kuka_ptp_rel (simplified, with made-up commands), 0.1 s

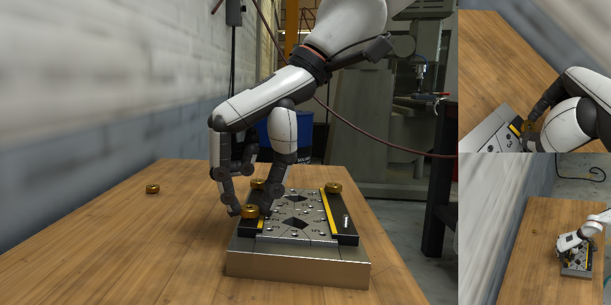R joints -14 -3 125 -3 22 -9, 571 150 76, 3 1 -100, 97 25 3, 10, tips 24 43 178, 23 85 179, 9 63 99, -14 58 88, -31 58 79. Torso joints 455. Base. Camera 520 618 243, 16 -97 -20, -99 -16 1

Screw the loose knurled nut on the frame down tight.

GRIP(11.1)
SET_thumb({thumb_x 0.4, thumb_y -3.2, thumb_z -0.1})
SET_index({index_x -1.1, index_y 2.4, index_z 0.0})
